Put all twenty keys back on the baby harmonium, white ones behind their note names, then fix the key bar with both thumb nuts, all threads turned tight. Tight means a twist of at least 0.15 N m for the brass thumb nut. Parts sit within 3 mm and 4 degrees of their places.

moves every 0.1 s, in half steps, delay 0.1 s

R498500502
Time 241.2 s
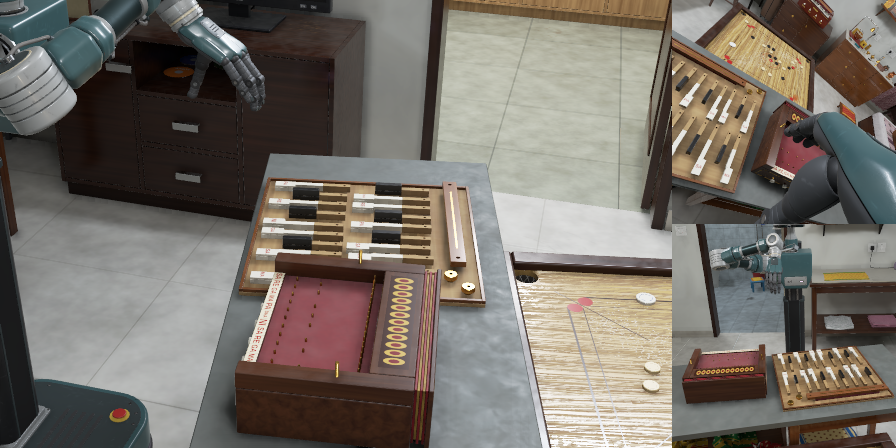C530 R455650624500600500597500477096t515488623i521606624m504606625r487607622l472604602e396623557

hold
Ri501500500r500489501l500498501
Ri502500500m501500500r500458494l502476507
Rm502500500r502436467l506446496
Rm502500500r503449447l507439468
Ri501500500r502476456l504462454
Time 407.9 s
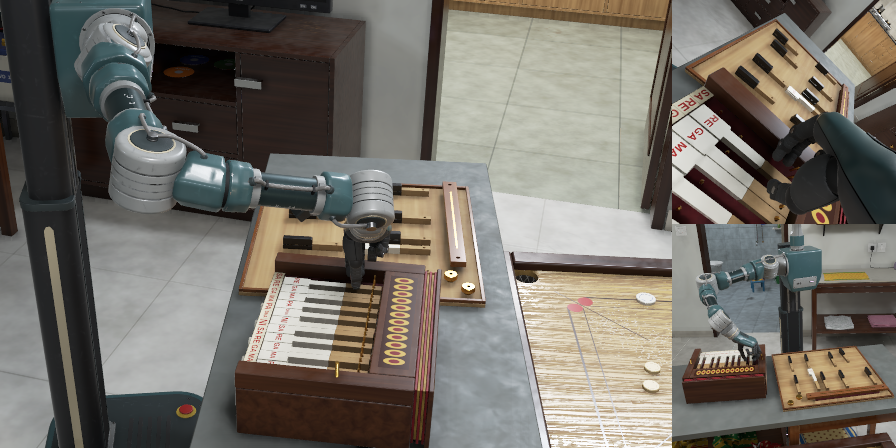C530 R513708580502600501499499600021t515529625i524564625m507566626r490541566l479539560e437644540

R495438519500502500500
R490452536500510500500
R484474551500520498500
R482488562500530498500
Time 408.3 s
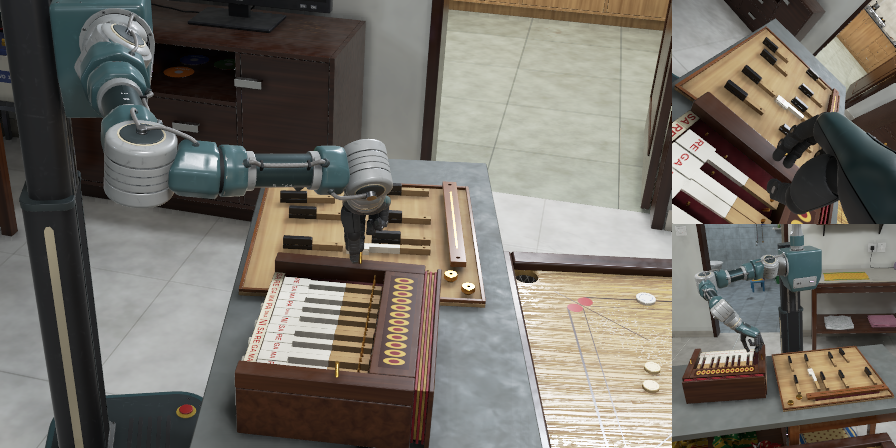C530 R511698587502600500506500600020t515530625i524564625m506564626r490541566l479539560e435641539

R479494568502534500500
R478498575502536500500
R477500581500536500500
R478500585500536500500
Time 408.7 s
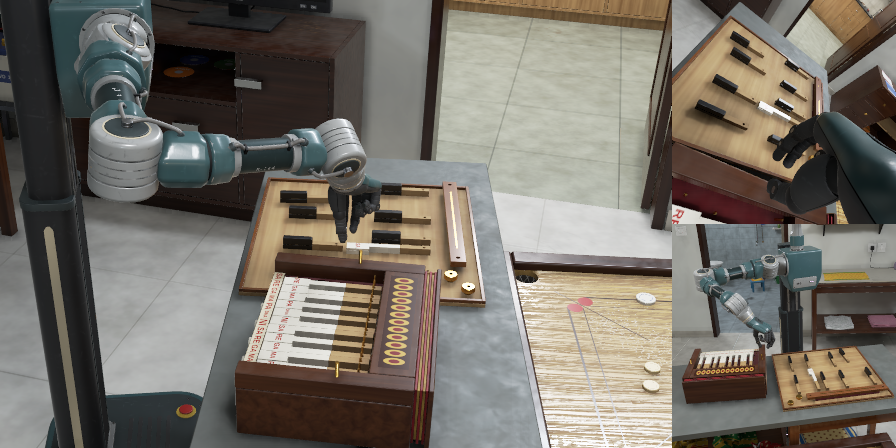C530 R507698602502600500532500595020t515530625i524564625m506564626r490541566l479539560e431639538

R478498585502538500500
R476498585502538498500
R476500585500536498500
R479500581502536500500e532516511
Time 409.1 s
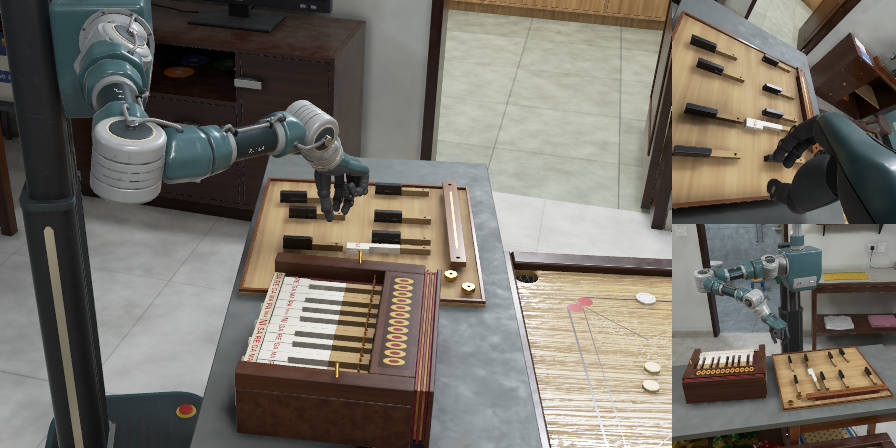C530 R502698620503600499555499583020t515530625i524564625m506564626r490541566l479539560e434641539

R482502572502538500500
R484506562500534500500
R485512555502528500500
R487526543502518500500
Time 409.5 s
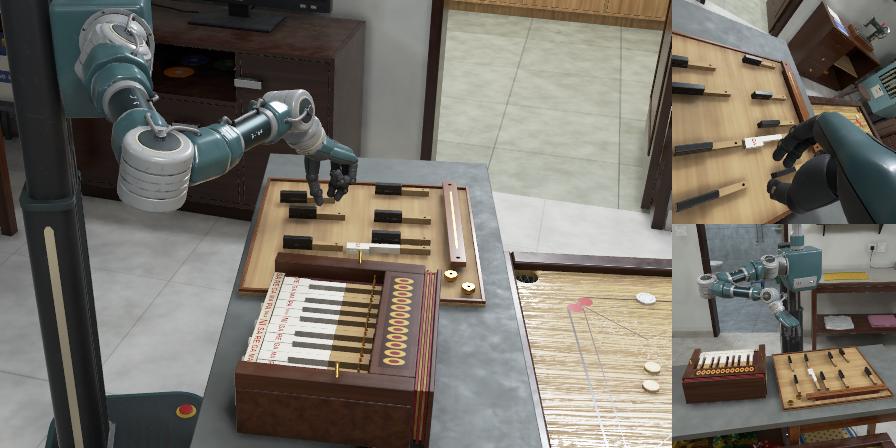C530 R498699633502600500573498568020t515530625i524564625m506564626r490541566l479539560e443646543

R489542532
R491544518
R493536507
R496518501
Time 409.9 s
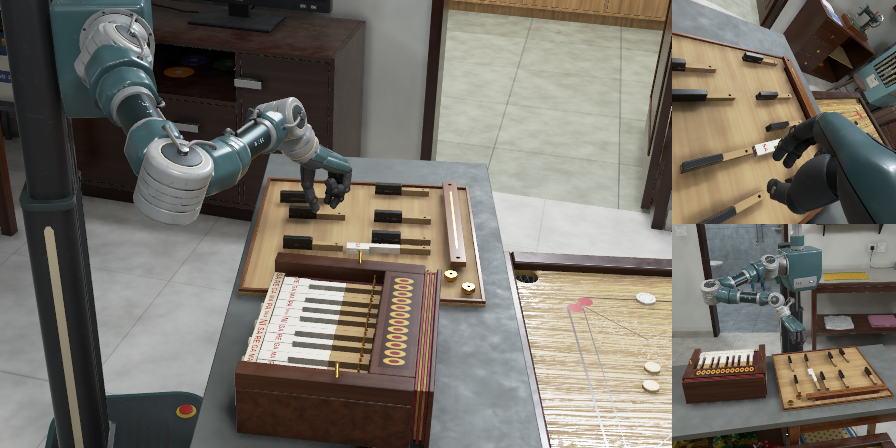C530 R497708637502600500576498565020t515530625i524564625m506564626r490541566l479539560e446651545

hold
R498500502
R498500502
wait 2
Rt500499500i500502501m500499499
Rt499490502i499512503m499492494
Rt499475502i496526502m499481477
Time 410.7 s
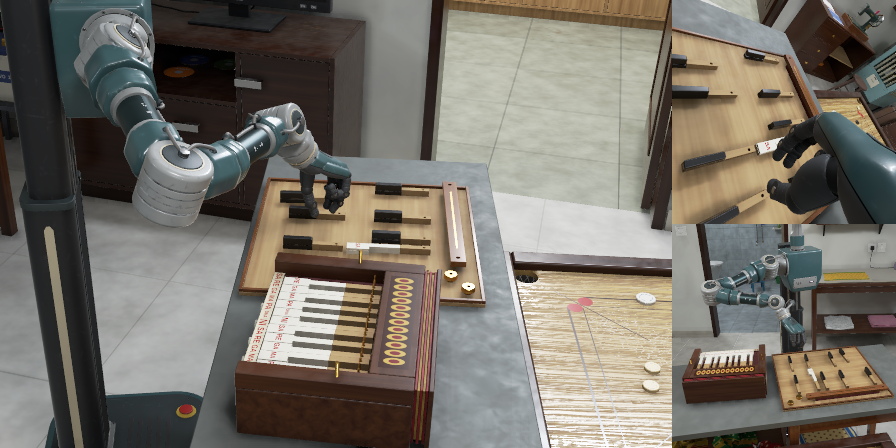C530 R497708637502600500576498565021t515529625i524566626m506564625r490541566l479539560e445652545

Rt500465499i493534498m500481461
Rt501468497i494529496m501489459
Ri495517496m501497476
Rt500491498m501499491
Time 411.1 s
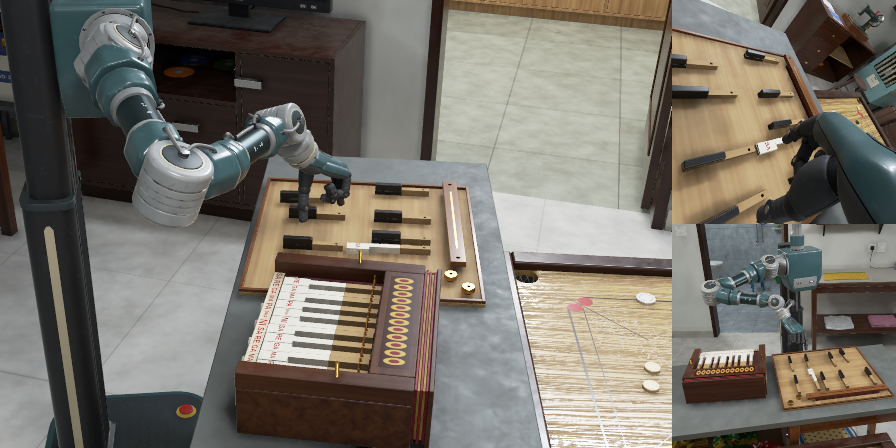C530 R497708637502600500576498565065t515492624i517603625m506543581r490541566l479539560e445652545

Rm500500495
hold
hold
R500500498 B500501500
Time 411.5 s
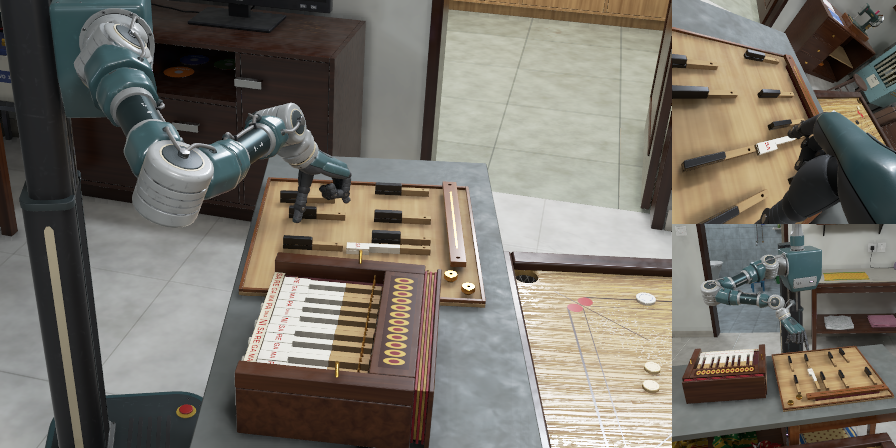C530 R497708637502600500576498565072t515488623i515606624m506543574r490541566l479539560e445652545

R501500496 B499502500
R501498496 B498504500
R503498493 B497505500
R505498491 B497506500
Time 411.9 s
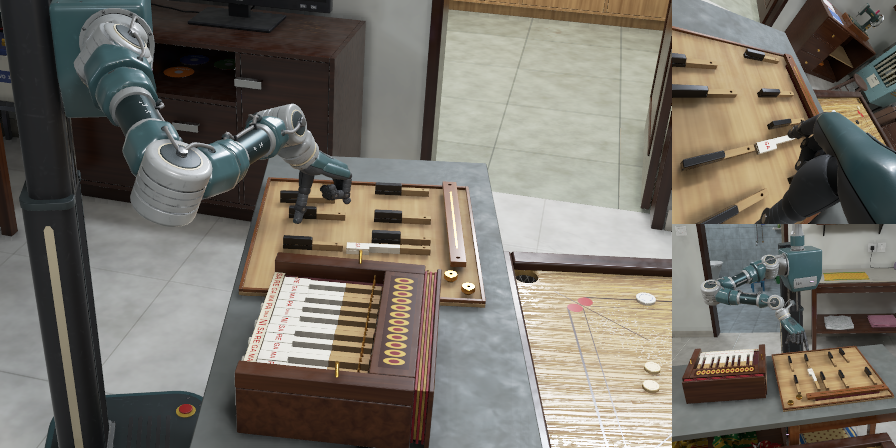C530 R497708637502600500576498565072t515487623i515606624m506543574r490541566l479539560e444651546

R506498489 B497507500
R508500485 B497509500
R508500485 B496510500
R509498482 B495510500
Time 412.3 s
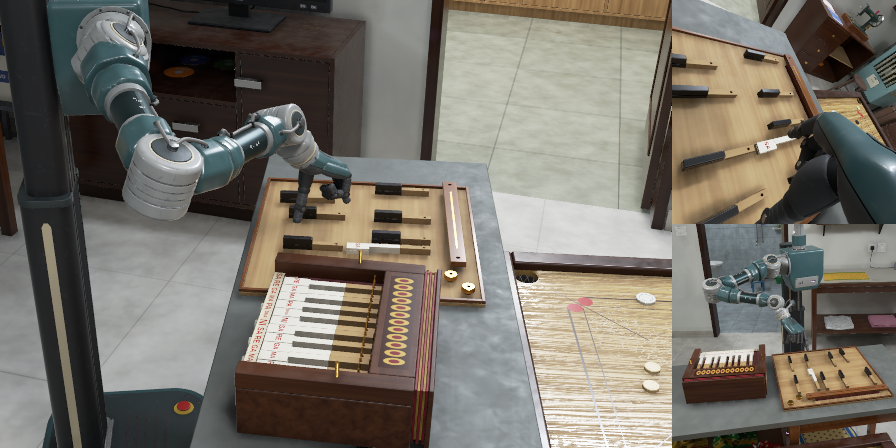C530 R497709637502600500576498565072t515487623i515606624m506543574r490541566l479539560e440649548

R511498480 B495511500
R510500478 B495512500
R512500478 B494513500
R512498478 B494513500
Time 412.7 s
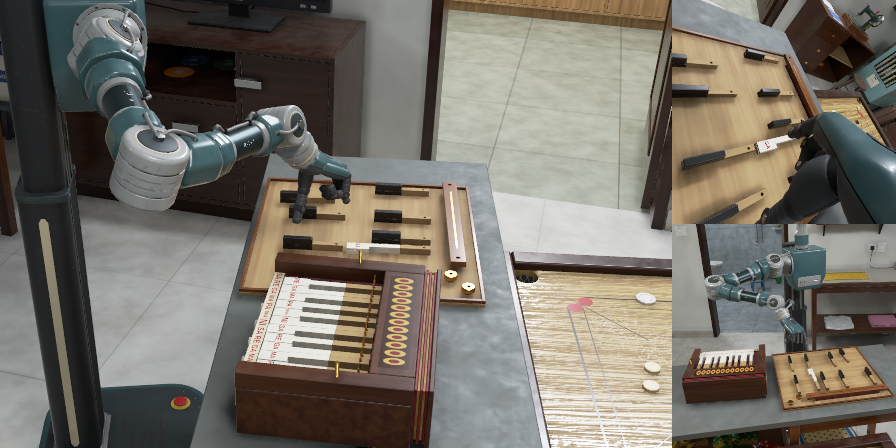C530 R497709637502600500576498565072t515487623i515606624m506543574r490541566l479539560e435647551

R512498476 B494514499
R514498473 B494514499
R515498471 B493515500
R516498473 B493515500
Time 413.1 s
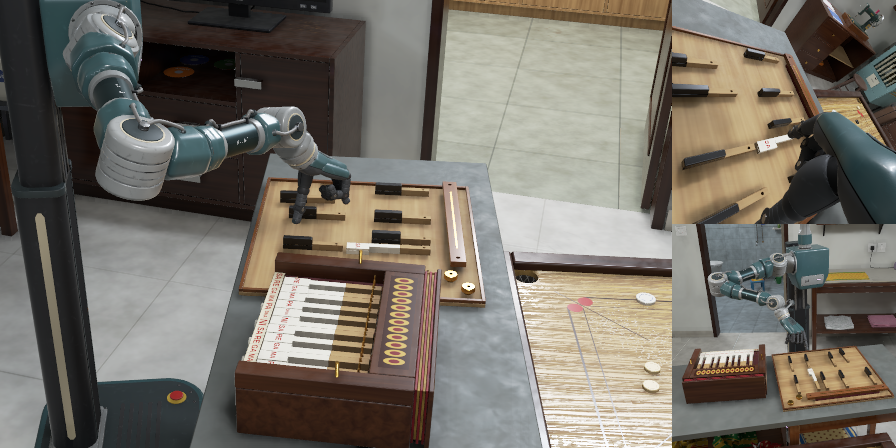C530 R497708637502600500576498565072t515487623i515606624m506543574r490541566l479539560e429645556

R516500473 B493516500
R515500471 B493516500
R515500471 B493516500
R513498471 B493516500
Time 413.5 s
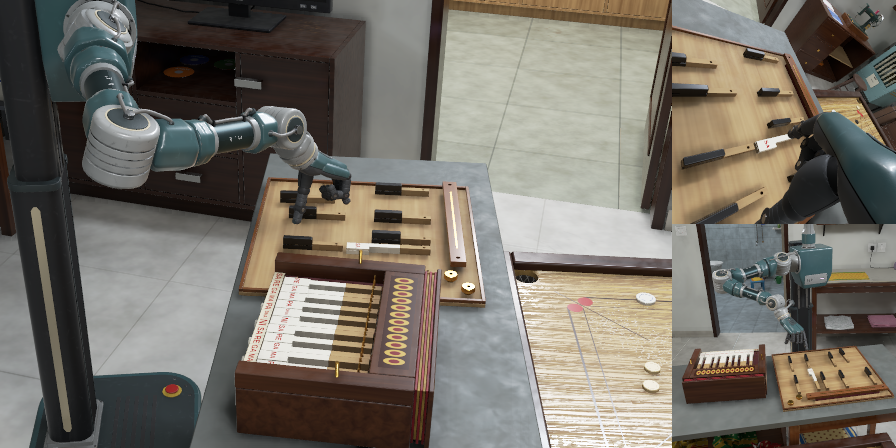C530 R497709636502600500576498565072t515487623i515606624m506543574r490541566l479539560e423644561

R515498471 B493515500
R514498473 B493515500
R514500473 B493515500
R514500473 B493515500
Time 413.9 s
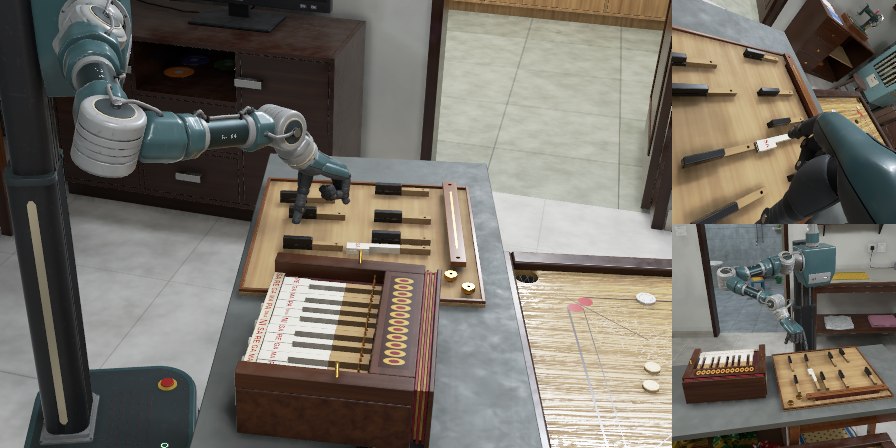C530 R497708636502600500576498565072t515487623i515606624m506543574r490541566l479539560e418643567

R512498478 B494514500
R512498478 B494513500
R512500478 B494512500
R510500478 B494512500
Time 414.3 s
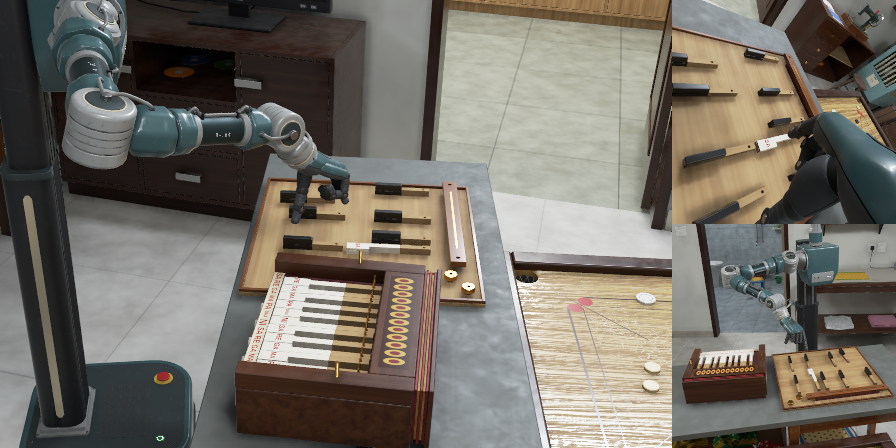C530 R497709636502600500576498565072t515487623i515606624m506543574r490541566l479539560e414642572

R509498482 B495511500
R510498484 B496510500
R508498487 B496509500
R508498487 B497508499
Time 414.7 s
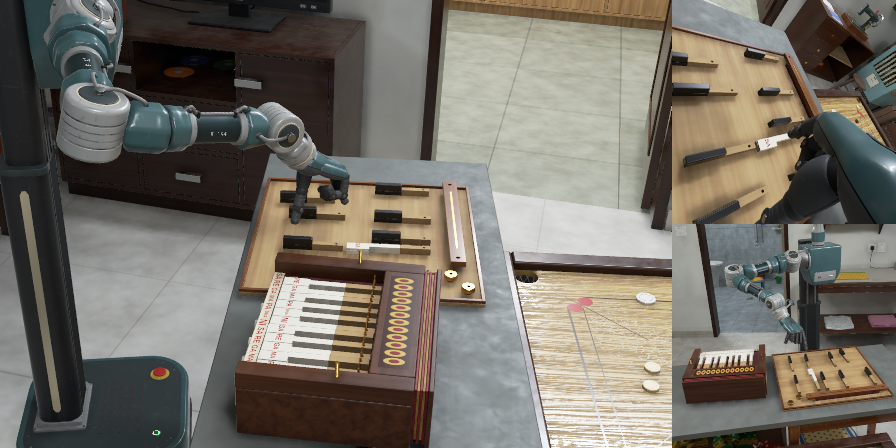C530 R497709636502600500576498565072t515487623i515606624m506543574r490541566l479539560e411642576

R504498489 B497507500
R505498491 B497506500
R503500493 B498504500
R499500496 B499503500
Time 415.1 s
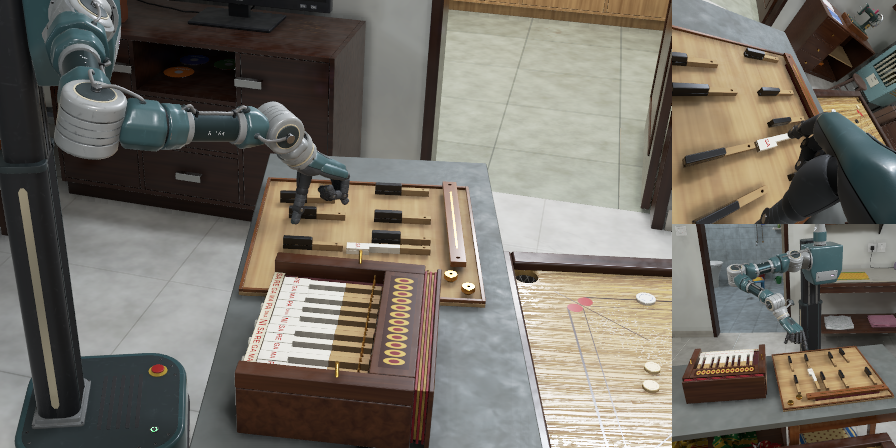C530 R497708636502600500576498565072t515487623i515606624m506543574r490541566l479539560e410642578

R500500498 B499502500
hold
hold
hold
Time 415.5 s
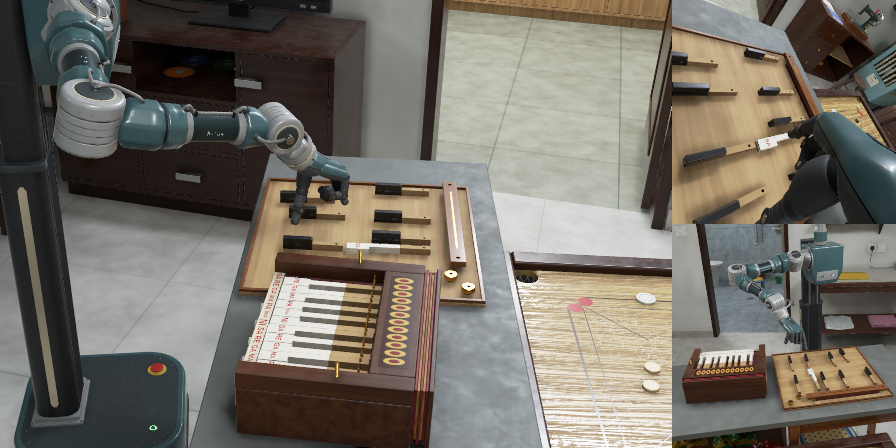C530 R497709636502600500576498565072t515487623i515606624m506543574r490541566l479539560e409642579

hold
R492498512500514500500t500507502i500495502
R483498521500530498500t500512502i499489502
R478500526500536498500t500514501i500489501
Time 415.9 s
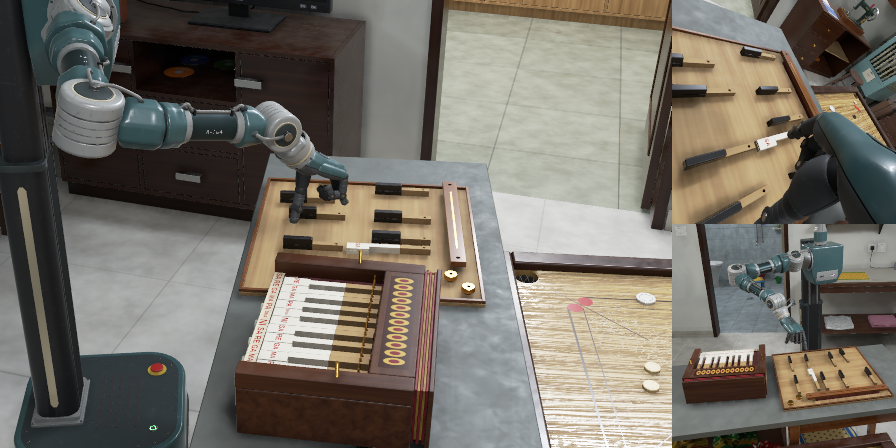C530 R495709638503600500582498557064t515493624i515601625m506543574r490541566l479539560e408641578

R480498526502534498500t500509501i500494501
R482498525502534498500t500502501i500497501r500500499l500500499
R484500525502536498500t500493499i500498500r500499500l501500500
R484500525502536498500t500497498
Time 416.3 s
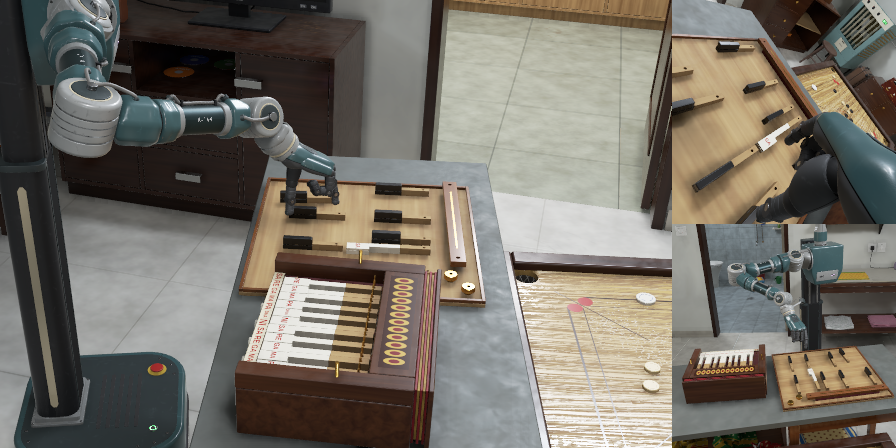C530 R492709643504600500594496534054t515499626i515593626m506543574r490540566l479539559e408642578

R482500523502536498500t500499499i500499499
R482502523500536498500i500498499
R485504521500536498500t500503500
R487506518502536498500i500499500r500501500
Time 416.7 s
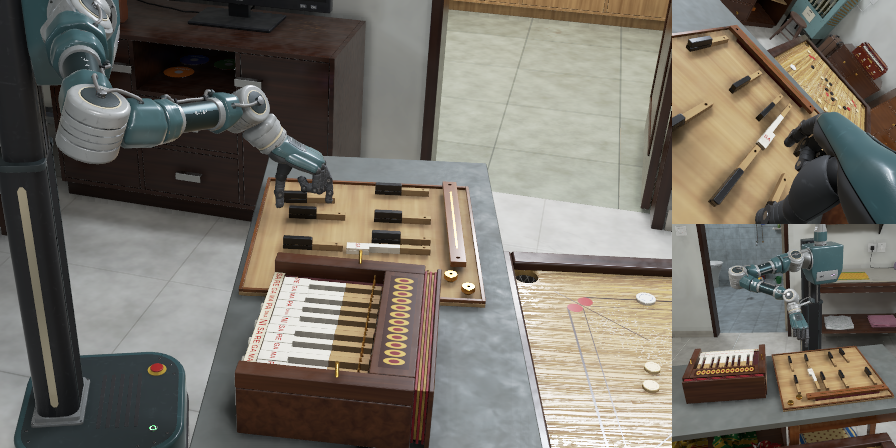C530 R489709647505600500600495509053t515499625i515590625m506543574r490540566l479539560e412646580

R487510518502534498500
R485526521500526500500t500499500i500499501
R485544521500516500500t500506501i500491501m500500499r500500498l500500499
R488556514t500500499i499500500m500501500r500499500l499500500
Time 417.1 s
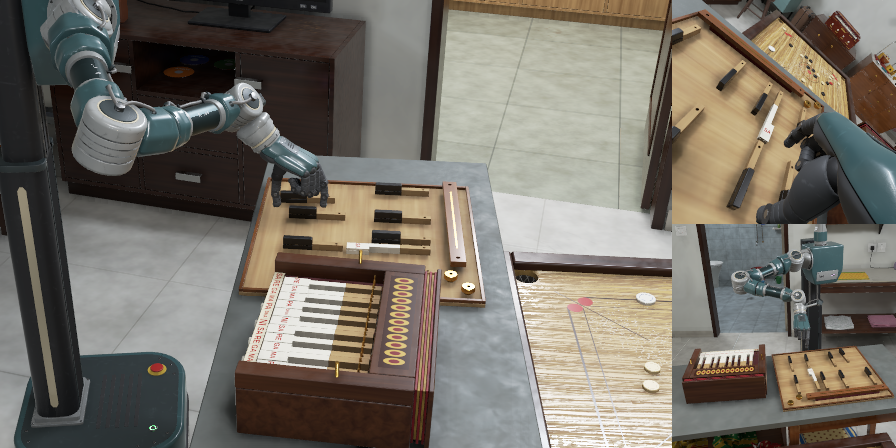C530 R486715651506600500599494489049t515502625i515588626m506543574r490540566l479539560e416652583

R493558505t500501500i500499500r500499500
R496548503t500507500i500494500m500500498r500500499l500500499
R496536503t500500499i501503500m500500501r500501500l501500500
R498518502t500499499i500504499
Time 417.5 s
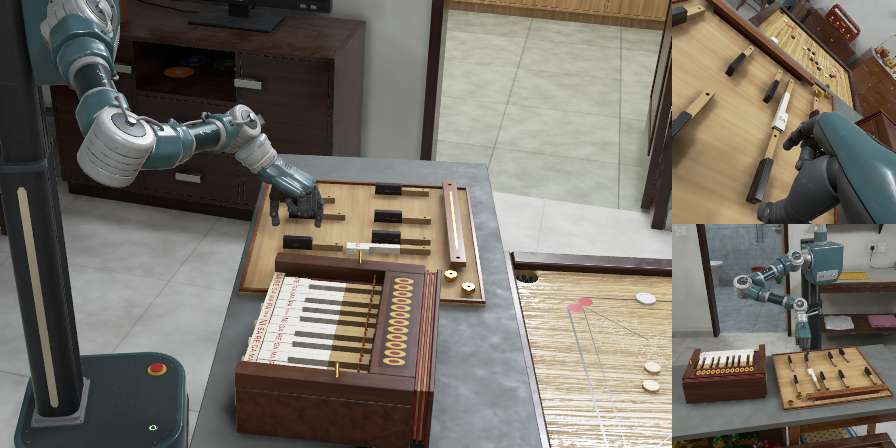C530 R485725652506600500599494488042t515507625i515584626m506544573r490540565l479539559e417657584

R498506502i500507499r500500501
hold
R498498500i500501500
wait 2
R498510500
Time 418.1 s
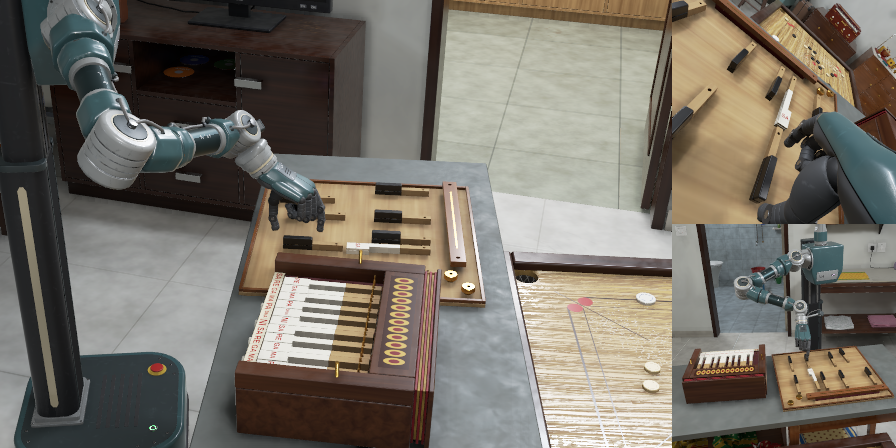C530 R485726652505600500599495489049t515503624i515591625m506544575r490540566l479539559e417657585

R498520500502502500500e502498500
R498526500
R500522500502500500500
R498516500
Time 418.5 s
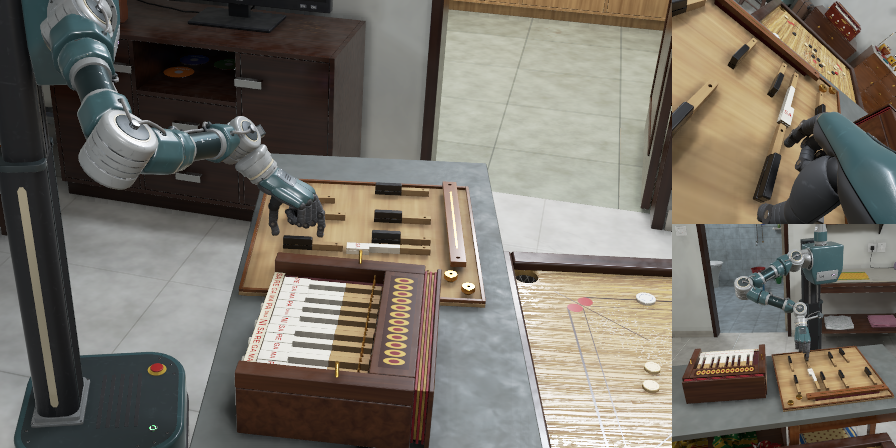C530 R486730651505600501599495488049t515503624i515591625m506544575r490540566l479539559e418658585

R498508500
hold
hold
hold
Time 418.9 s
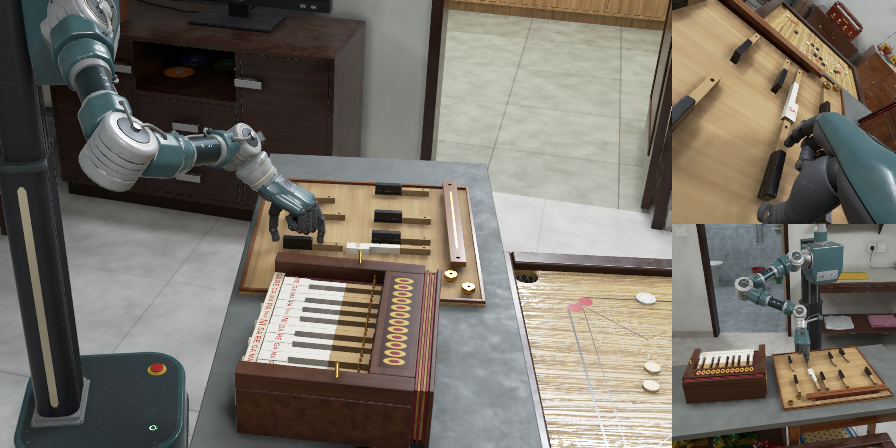C530 R486732651505600501599495488049t515503624i515591625m506544575r490540566l479539559e418659585

Rt502514501i506488501
hold
hold
Rt500507499i501494499
Rt500510498i501493499
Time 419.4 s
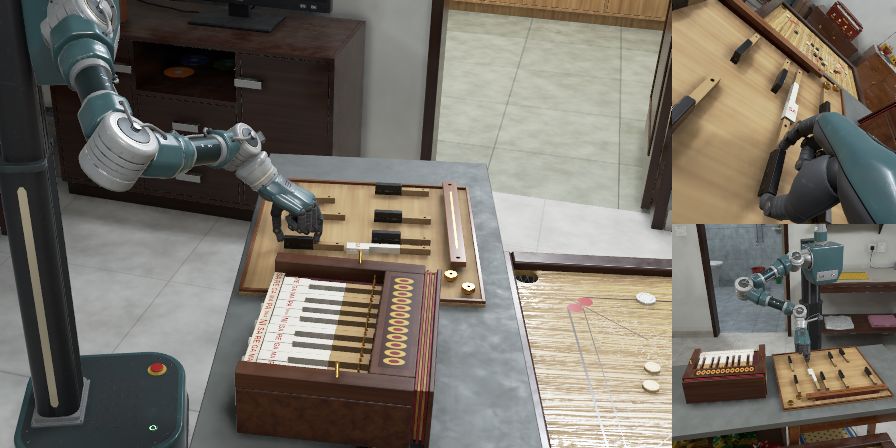C530 R486732651505600501599495488035t517513625i521582626m506544575r490540566l479539559e418659585

Rt499510498i500492499
hold
Rt501508499
hold
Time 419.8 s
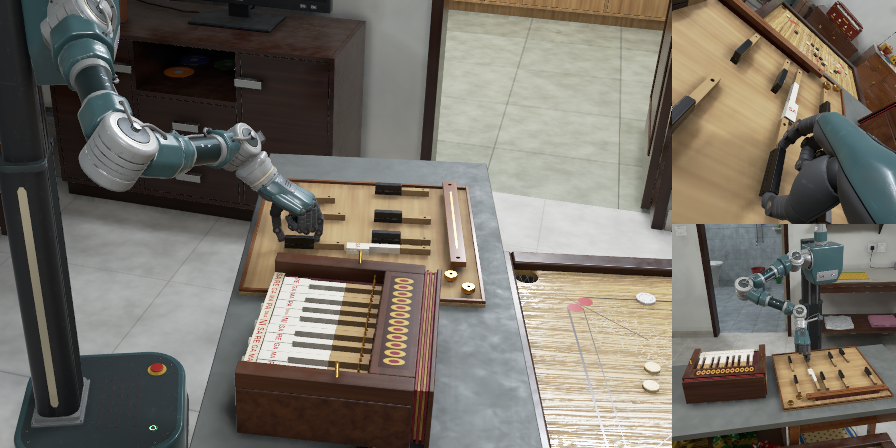C530 R486732651505600501599495488034t515514624i522583626m506544575r490540566l479539559e418659585

hold
R498490502
R498478502
R498464502
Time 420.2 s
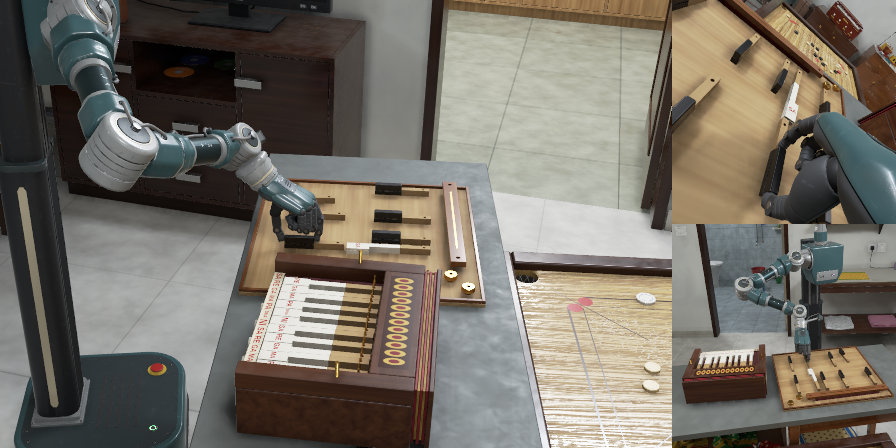C530 R486731651505600501599495488034t516514624i522583626m506544575r490540566l479539559e417658585

R498458500
R496472501
hold
R498498502
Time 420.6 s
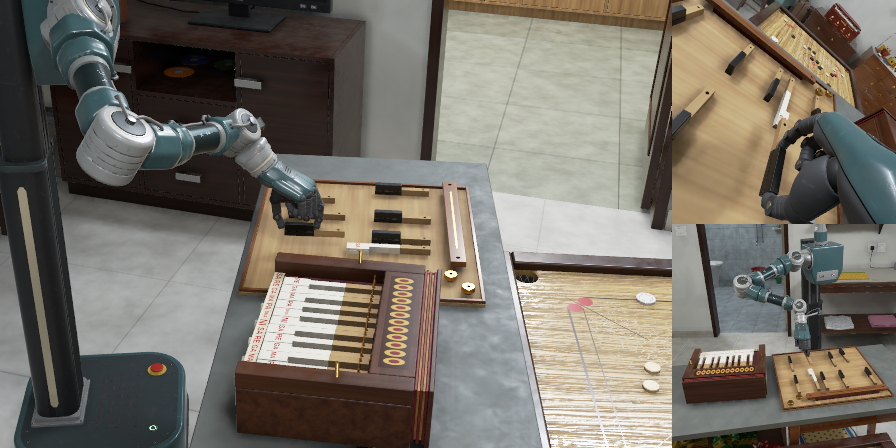C530 R485725651505600501599495488034t516514624i522583626m506544575r490540566l479539559e417656584

hold
hold
hold
R498480502
R498460500
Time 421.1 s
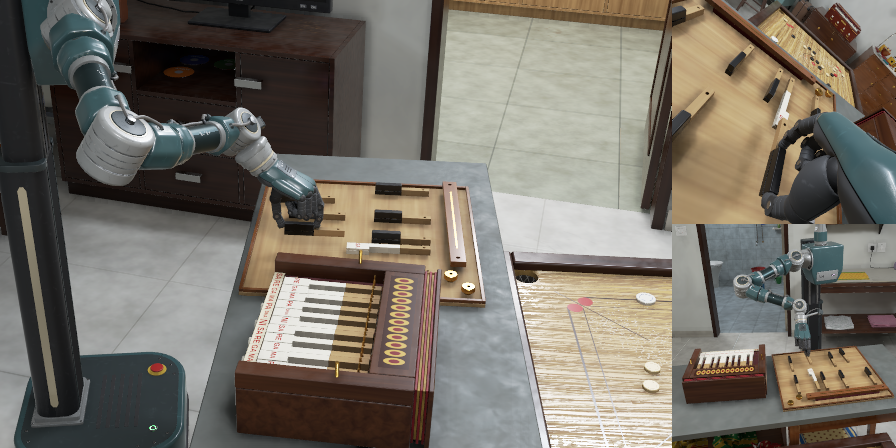C530 R486723651505600501599495488034t516514624i522583626m506544575r490540566l479539559e417655584

R500444488
R499434472502502500500
R500426453
R502422437502502500500
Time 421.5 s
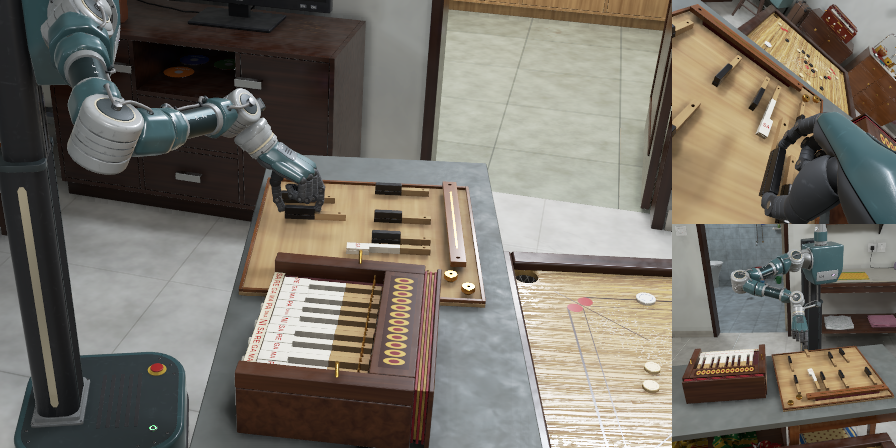C530 R486710645506600502599495487034t516514624i522583626m506544575r490540566l479539559e412647580

R503426422502502500500
R504432414504502499500
R504448404504504499500
R505464398504504499500
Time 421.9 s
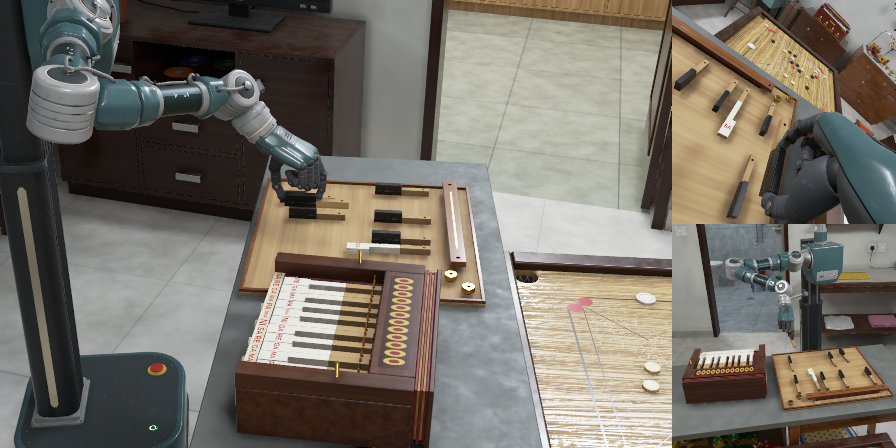C530 R487697627506600504599495485034t516514624i522583626m506544575r490540566l479539559e397632576

R504480392504504501500
R504492390504504501500e449466498
R504498390504504499500
R504498392
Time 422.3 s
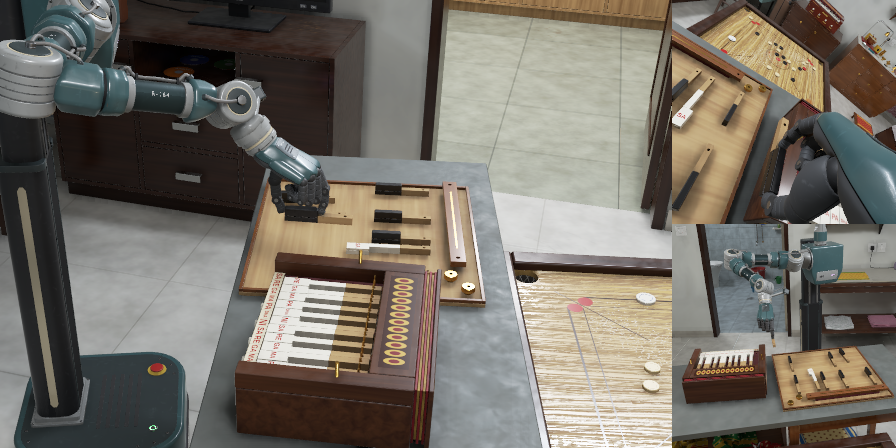C530 R489694604506600508598496482034t516514624i522583626m506544575r490540566l479539559e387625576

R504498390502502500500
R504498392504504499500
R504498392504504499500
R504498392504502499500
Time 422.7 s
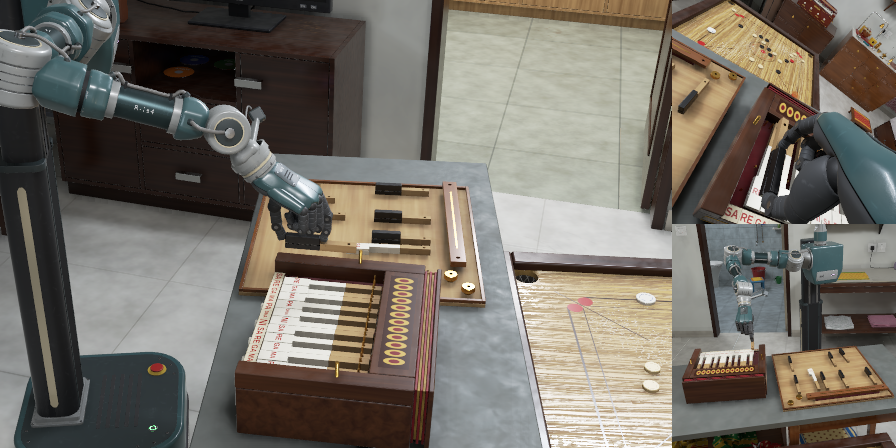C530 R491694580506599510598496480034t516514624i522583626m506544575r490540566l479539559e384622576

R504498392504502499500
R504498394504504499500
R502500394502504502500
R504500394502502502500
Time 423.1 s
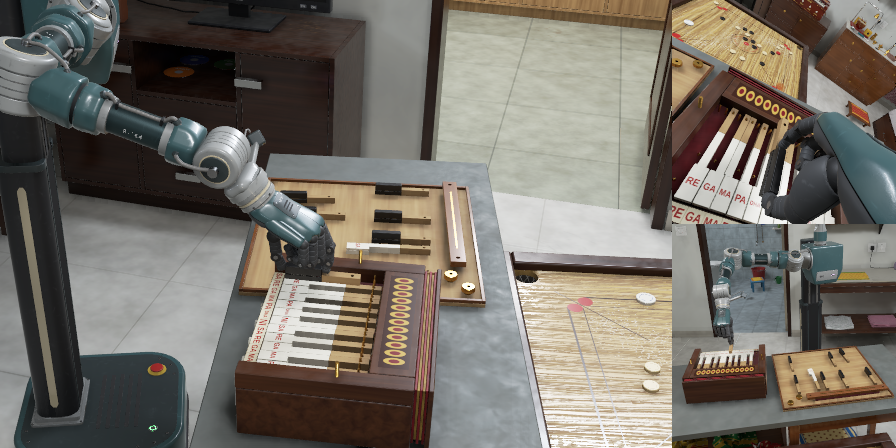C530 R492694556506599513597497477034t516514624i522583626m506544575r490540566l479539559e388626575

R503504398504502499500
R502508404504504499500
R501514421
R502522439500502500500
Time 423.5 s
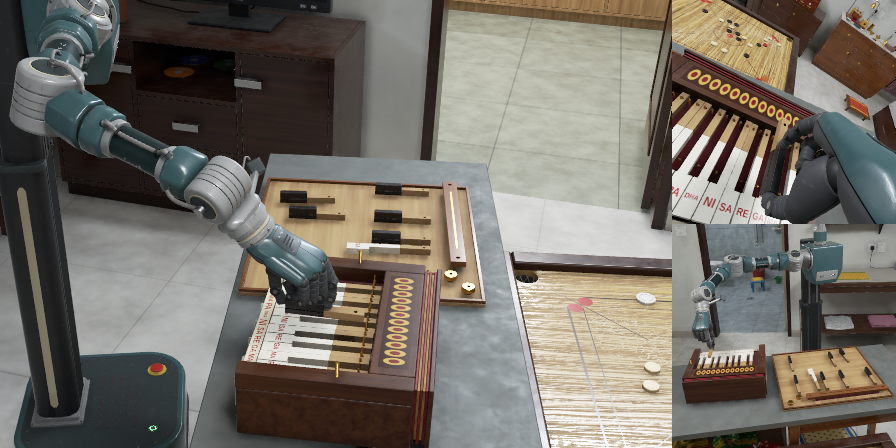C530 R494697535506598516597498475034t516514624i522583626m506544575r490540566l479539559e399634576

R499524458
R497520472
R496510488
R496502499
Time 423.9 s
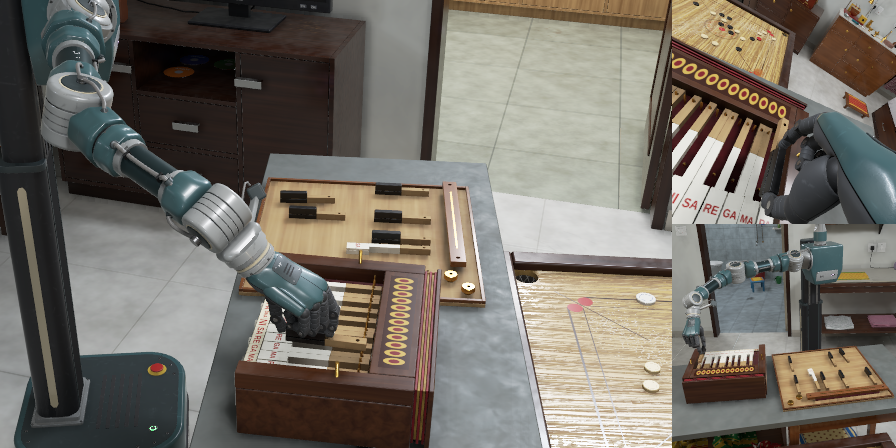C530 R494701528506598516597498475034t516514624i522583626m506544575r490540566l479539559e406639578

hold
hold
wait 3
R497496507
hold
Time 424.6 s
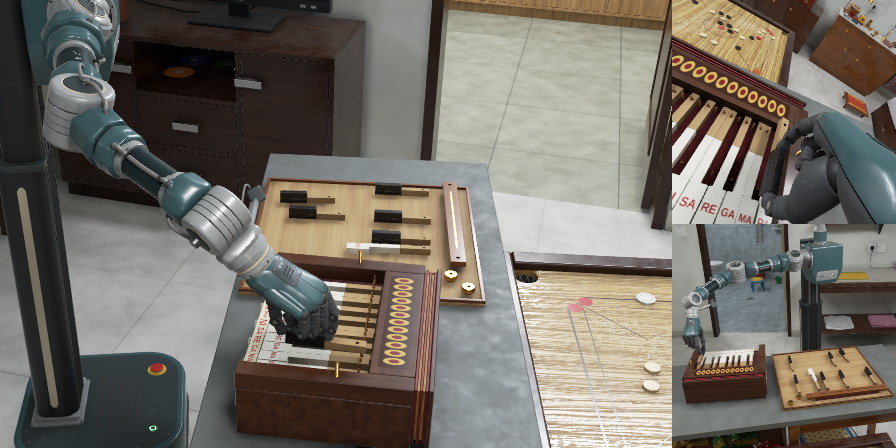C530 R494701528506598516597498475034t516514624i522583626m506544575r490540566l479539559e406639578

hold
hold
R500508502502500500500
R504518499
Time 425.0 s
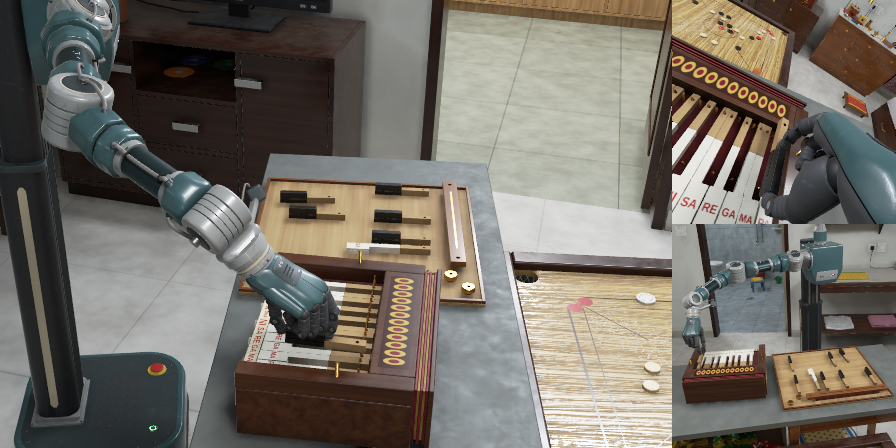C530 R494702528506598517597498475034t516514624i522583626m506544575r490540566l479539559e407639578

R504520501
R500516502500500498500
hold
R495500505
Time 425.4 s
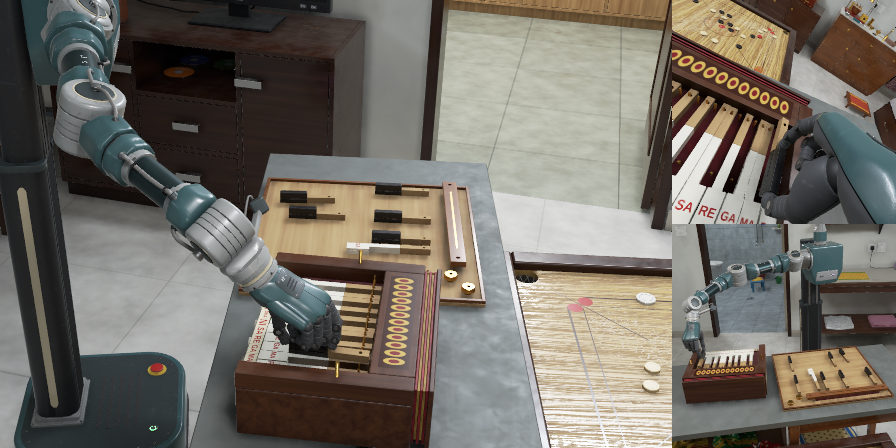C530 R496706527507598517597497475034t516514624i522583626m506544575r490540566l479539559e409642579

hold
hold
R497500505
R495502505
R495502505
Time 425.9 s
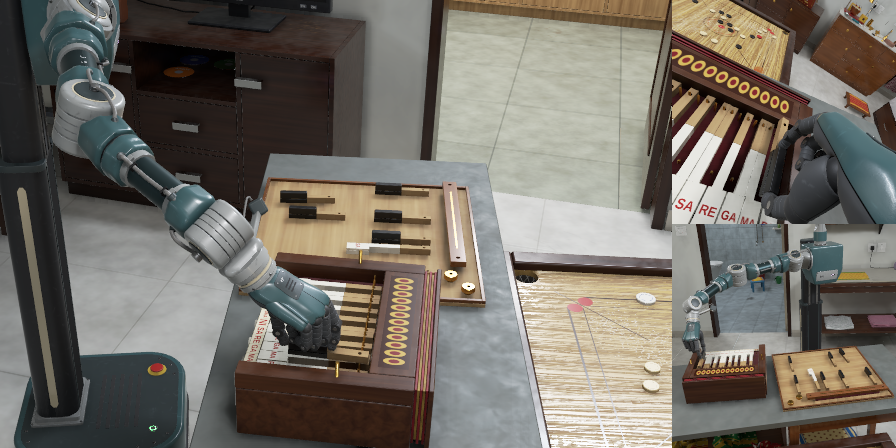C530 R495706528507598517597497475034t516514624i522583626m506544575r490540566l479539559e409642579

R496502503
R499502504
R499504504
R497502505
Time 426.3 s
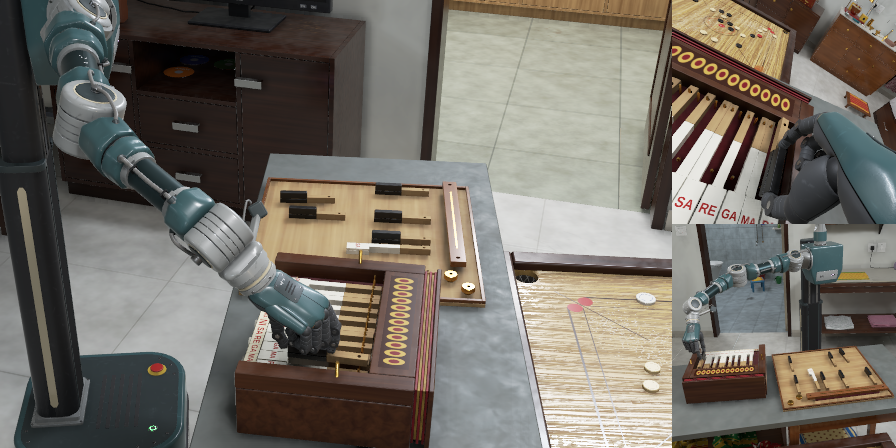C530 R495707528507598517597497475034t516514624i522583626m506544575r490540566l479539559e410643579

R497502505
hold
hold
hold
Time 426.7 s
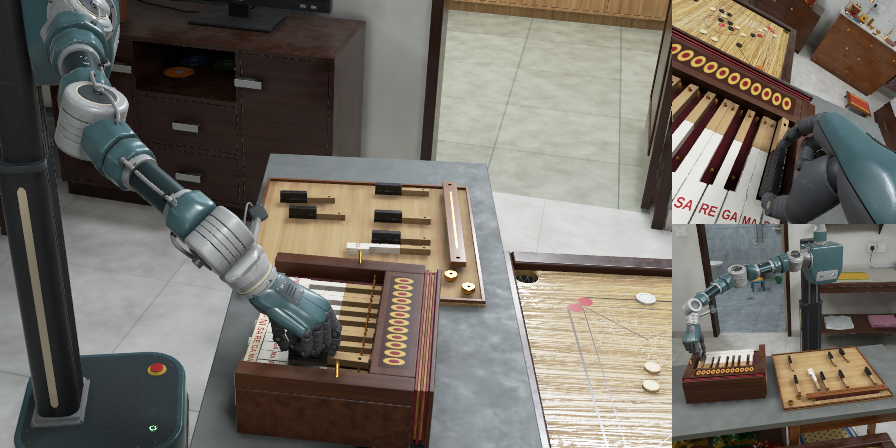C530 R496708528507598517597497475034t516514624i522583626m506544575r490540566l479539559e410643579

hold
hold
R495496505
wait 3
R495500505501500496500
